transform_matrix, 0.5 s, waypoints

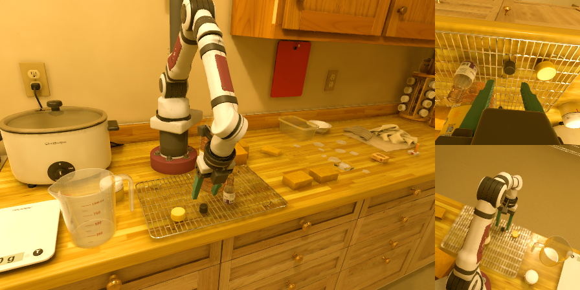R 220 -231 75, -30 30 -90, -71 -71 0, 44. Camera 435 -774 466, -30 87 -40, 93 35 6
matrix: 0.641 -0.705 -0.303 0.220 -0.638 -0.709 0.300 -0.231 -0.426 0.001 -0.905 0.075; gripper: 0.044

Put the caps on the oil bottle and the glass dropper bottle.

matrix: 0.641 -0.705 -0.303 0.221 -0.638 -0.709 0.299 -0.235 -0.426 0.001 -0.905 0.035
